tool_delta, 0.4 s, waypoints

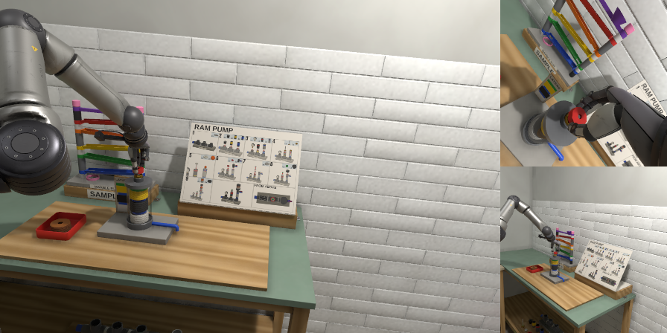R -315 380 944, 0 100 0, -4 0 100, 26, tips 12 20 104, 20 58 105, 6 59 105, -9 36 47. Base. Camera 611, 3 34 94, 100 -9 0

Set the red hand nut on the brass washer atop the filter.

R498500501500500532505t500497500i500503500m500503501r500500500 B500500500
